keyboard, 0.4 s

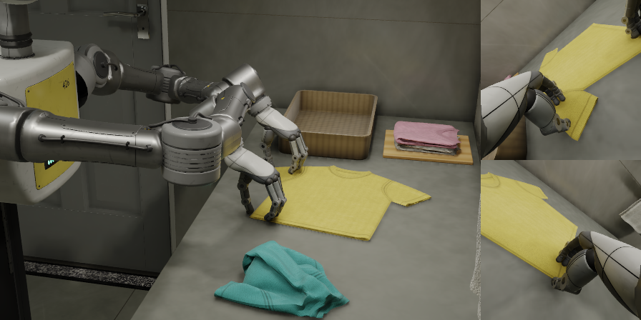R 45 709 1425, 2 100 -1, 92 -2 -39, 34, tips 15 26 134, 24 76 135, 6 76 135, -11 76 131. L 104 709 1666, 2 100 -1, -92 2 39, 39, tips 14 -23 134, 25 -79 135, 6 -79 135, -11 -79 131. Base. Camera 726, 0 38 92, 100 0 0

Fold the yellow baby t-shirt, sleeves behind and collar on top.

R> d2 f3 s1 index 0 1 1 middle 0 1 1 L> f3
